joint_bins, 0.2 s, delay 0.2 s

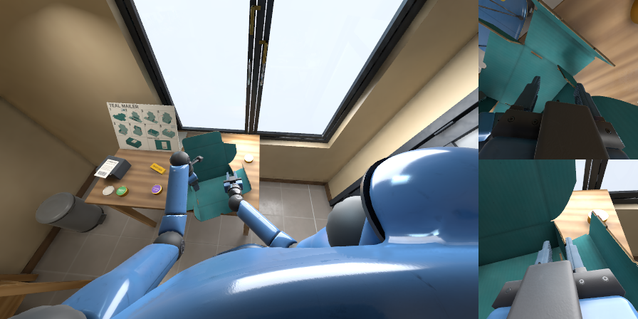R joints -26 -8 89 -61 -37 68, 541 -116 65, 90 -13 -42, -13 -99 5, 30. L joints -15 19 85 0 -103 129, 536 97 94, 1 0 -100, 91 41 1, 69. Torso joints 687. Base. Camera 99 -22 862, 54 -17 -82, -30 -95 0

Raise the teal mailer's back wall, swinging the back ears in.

122 102 150 126 135 142 81 127 123 132 128 129 129 187 128 128 128 128
